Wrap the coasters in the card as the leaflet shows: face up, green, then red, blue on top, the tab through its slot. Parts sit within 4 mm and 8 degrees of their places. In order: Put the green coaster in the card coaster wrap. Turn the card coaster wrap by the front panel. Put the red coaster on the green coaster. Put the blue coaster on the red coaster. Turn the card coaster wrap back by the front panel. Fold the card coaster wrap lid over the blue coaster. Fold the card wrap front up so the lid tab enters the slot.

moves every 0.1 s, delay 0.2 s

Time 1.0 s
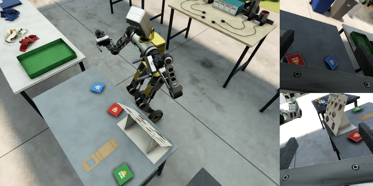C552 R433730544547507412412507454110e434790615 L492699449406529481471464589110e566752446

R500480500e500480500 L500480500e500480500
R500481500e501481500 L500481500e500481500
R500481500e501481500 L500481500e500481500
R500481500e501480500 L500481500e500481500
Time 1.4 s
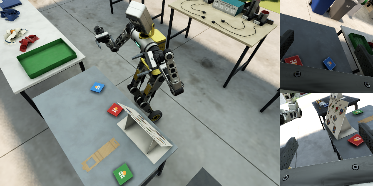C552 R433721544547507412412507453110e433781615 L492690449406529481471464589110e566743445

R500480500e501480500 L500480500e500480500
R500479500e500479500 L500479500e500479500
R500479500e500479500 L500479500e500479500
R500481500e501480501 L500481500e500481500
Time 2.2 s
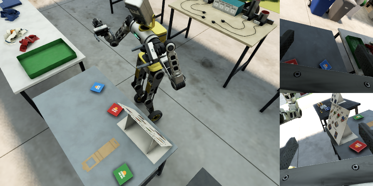C552 R433705544547507412412507453110e434764615 L492675449406529481471464589110e566726446

hold
hold
hold
hold
R500499498
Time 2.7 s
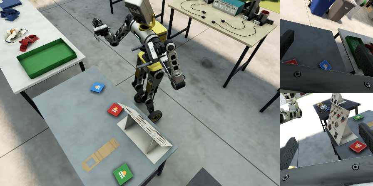C552 R433705544547507412412507453110e435763615 L492675449406529481471464589110e566726446

R501499496502499500500
R501499493503498501500e491493501
R501499490504498501500e488490502
R502499487505498501500e486487502
R502500485506498502500e484484502
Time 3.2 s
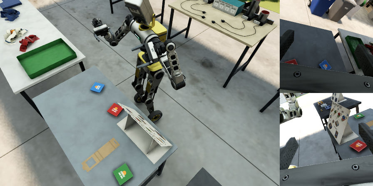C552 R433705543548509413412507452110e433762615 L492675449406529481471464589110e566726446

R501501483507499502500e482481502
R500503482509499502500e481479503
R499505481510500503500e480475504
R496508480512502503500e480472505
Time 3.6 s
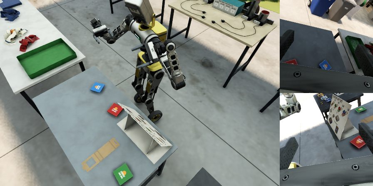C552 R434705537550517415414509451110e426755616 L492675449406529481471464589110e566726446

R493511480513504503500e481470507
R489514482513505504500e482467509
R483517484514507504500e483465510
R477519487514509504500e485464512
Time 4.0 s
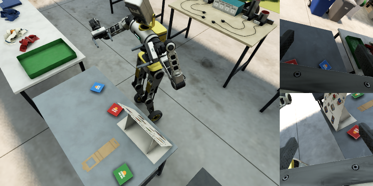C552 R432708528548534419412515454110e418744618 L492674449406529481471464589110e566726446

R471521491514512504500e488462514
R464521497514514505500e492464517
R458521503513516505500e495465518
R452520508512517505500e497465518
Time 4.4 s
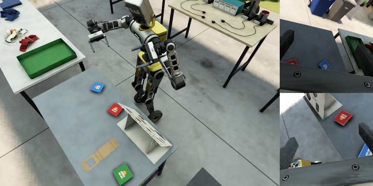C552 R423716522535553423406517469110e412728623 L492675449406529481471464589110e566726446

R448518514511519504500e500466520
R445515521509520504500e503469520
R444513527508520505500e505471521
R444510533507520504500e507473521 Le500501500
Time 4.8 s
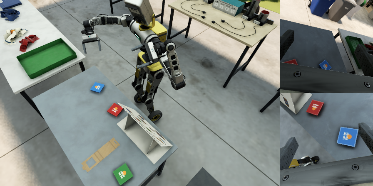C552 R403725525513569428401514497110e410714630 L492675449406529481471464589110e566726446

R445507537506521504500e509477520
R448506540505520504500e510482520
R453505542503519503500e510485518
R457503542502518503500e511487518
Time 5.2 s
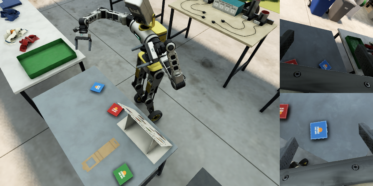C552 R382729537491575435403509523110e413702639 L492674449406529481471464589110e566726446

R462502541502516503500e510489515
R468502539502514502500e510491514
R474502536501513501500e510494514
R479502531500511501500e508496511
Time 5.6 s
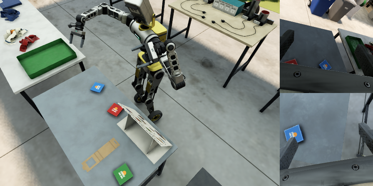C552 R361731557469577445414502551110e418697647 L492675449406529481471464589110e566726446

R483501525500509501500e507497509
R487501519500507501500e505498506
R492501513500504501500e503499504
R496500507
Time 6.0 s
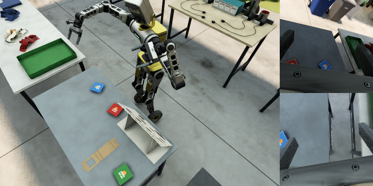C552 R352732570459577451424501565110e421695652 L492675449406529481471464589110e566726446

R499500502
hold
hold
hold
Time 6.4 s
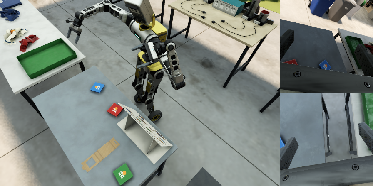C552 R349732574457576452426500567110e422695653 L492674449406529481471464589110e566726446

B500500501
B500500505
B500500511
B500500518
B500500525
R500500499 L501500500 B500500531
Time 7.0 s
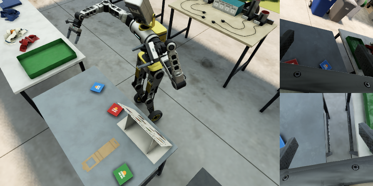C552 R349732571457576452425500566110e421695651 L494674448407529480470464588110e567726447

B500500538
B501500544
B501500550
R500500499 B500500555
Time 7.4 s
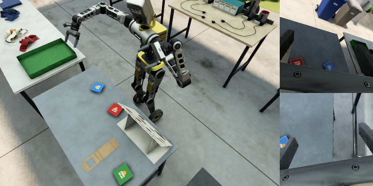C552 R349732556462576448419500559110e414695642 L504675447409529472462464585110e578726452

B500500560
L501500500 B500500564
B501500569
B501500573
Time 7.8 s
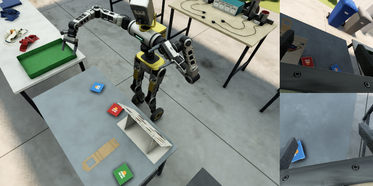C552 R353732529471576443411500546110e402695624 L524674446414529457449464578110e595726463

L501500500 B501500576
B500500579
B500500582
R501500499 B501500584
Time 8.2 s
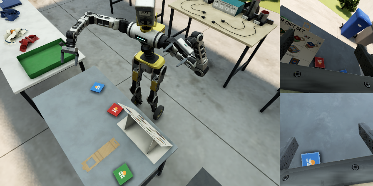C552 R362732498482577438404500528110e392695597 L545675448424529442435464567110e615726481

B501500585
B501500586
B500500586
R500499501 B500500586
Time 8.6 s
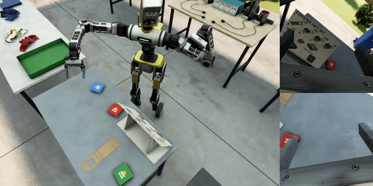C552 R387732457500577436400500501110e388694565 L576675460443529424419464547110e633726507

B501500585
B501500584
B501500583
B500500580
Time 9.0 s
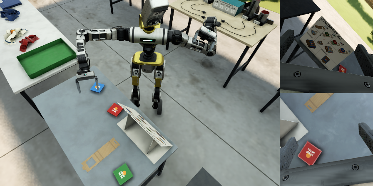C552 R418732428516577438403500475110e392694532 L601675478464529411410464525110e643726538

B500500577
B501500574
R499500500 B501500570
B501500566
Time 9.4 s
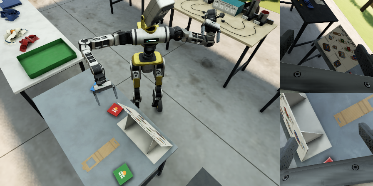C552 R454732407530577443412500453110e404694502 L619675500486529405407464503110e646726568

B500500561
B500500556
B500500551
R499500500 L499500499 B501500545
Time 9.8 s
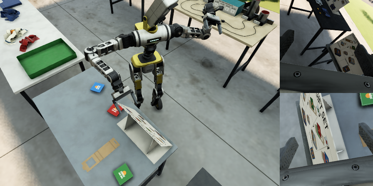C552 R486732397541577450423500436110e418694480 L630675521505529404408464484110e643726593

B501500539
L500500499 B500500533
B500500527
R499500501 B500500520
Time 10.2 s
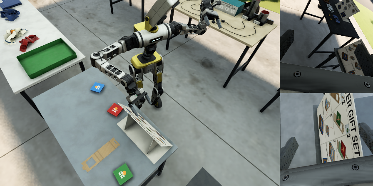C552 R507732394547577456431500427110e431695467 L634675535517529406411464473110e638726610

R499500500 L500500499 B500500513
R498500499500501500500
R499500500 B503500500
B511500494
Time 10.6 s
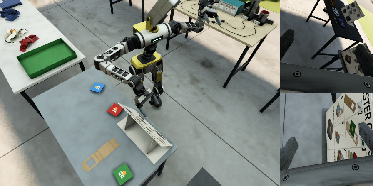C552 R520732394550577460437500422110e437695462 L636675544524529407413464466110e634726618

B521500488
B532500482
B541499478
R500501499 L500500498 B549499473
